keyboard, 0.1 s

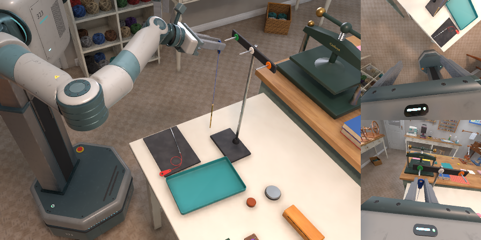R 136 626 942, 82 42 39, 44 0 -90, 21. L -65 636 1133, 0 100 0, -17 0 -99, 128. Camera 1124, 1 73 68, 100 -1 0

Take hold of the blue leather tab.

R> a9 s12 e3 j1 x21 L> s1
